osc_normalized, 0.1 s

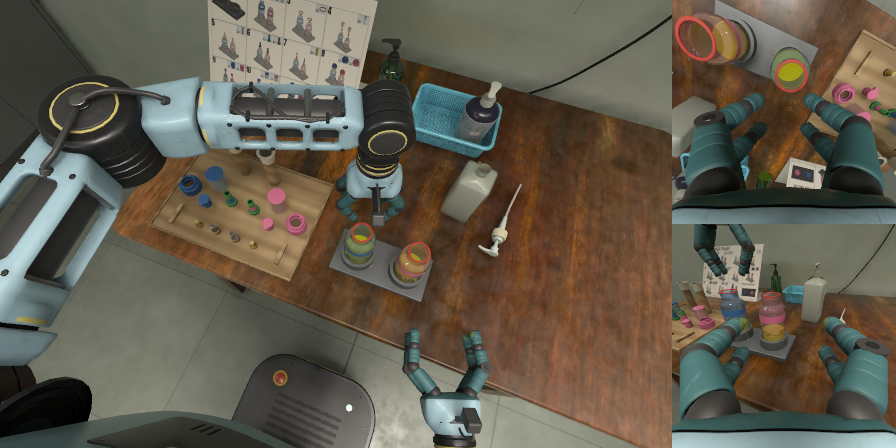R 324 -190 131, 94 33 -7, 33 -94 -1, 81, tips 18 -49 131, 19 49 131, -19 49 131, -19 -49 131. L 489 1 186, 1 0 -100, -35 94 -1, 40, tips 19 28 131, 19 -28 131, -19 -28 131, -19 28 131. Base. Camera 211 -41 711, 39 14 -91, 36 -93 1

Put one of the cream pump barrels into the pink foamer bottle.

[0.000, 0.000, 0.000, 0.000, 0.000, 0.000, -0.46, 0.000, 0.000, 0.000, 0.000, 0.000, 0.000, 0.000, 0.000, 0.000, 0.000, 0.000, 0.000, 0.040, 0.131, 0.005, 0.002, -0.003, -0.054, 0.27, 0.000, 0.006, 0.000, 0.000, 0.000, 0.000, 0.000, 0.000, 0.000, 0.000, 0.000, 0.000, 0.000, 0.000, 0.000]
